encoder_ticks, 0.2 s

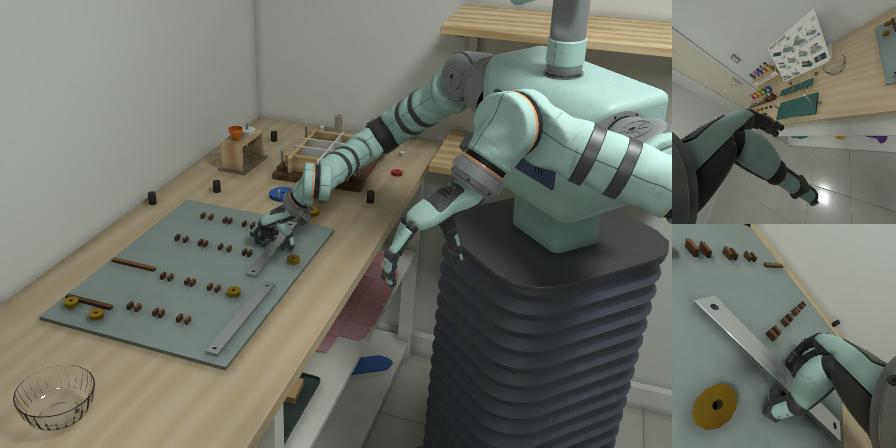R joints 16 50 -28 110 45 -103 113, 441 -357 10, 0 0 -100, 74 -68 0, 23, tips 13 15 90, 14 64 91, 5 36 62. L joints 71 88 -42 113 108 -94 74, 484 316 361, 0 0 -100, -100 0 0, 81, tips 13 10 103, 18 -89 104, 3 -90 105. Torso joints 294. Base. Camera 906 951 828, -38 -79 -48, -91 42 2
2227,2622,1728,3297,2558,879,3336,23,13,15,90,14,64,91,5,36,62,2852,3047,1572,3337,3280,979,2887,81,13,10,103,18,-89,104,3,-90,105,294,0,0,2048

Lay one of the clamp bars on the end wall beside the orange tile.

2226,2621,1727,3296,2557,880,3336,23,13,15,90,14,64,91,5,36,62,2852,3047,1572,3337,3280,979,2887,81,13,10,103,18,-89,104,3,-90,105,294,0,0,2048
